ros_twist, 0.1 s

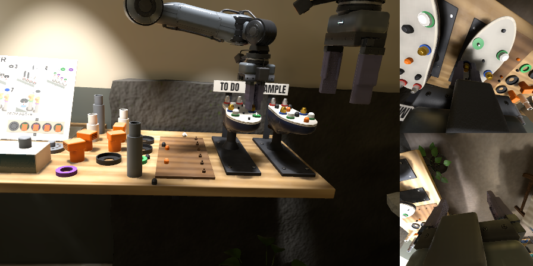R 526 -101 286, 0 0 -100, 0 -100 0, 94. L 480 293 181, 0 0 -100, -97 -23 0, 17. Base. Camera 239 -600 345, 10 96 -27, 99 -8 6

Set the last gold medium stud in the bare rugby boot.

right_twist: {linear: {x: 0.000, y: 0.000, z: 0.000}, angular: {x: 0.00, y: 0.00, z: 0.00}}
right_gripper: {position: 0.094}
left_twist: {linear: {x: -0.004, y: -0.002, z: -0.001}, angular: {x: -0.03, y: -0.01, z: -2.05}}
left_gripper: {position: 0.010}
cmd_vel: {linear: {x: 0.000, y: 0.000}, angular: {z: 0.00}}
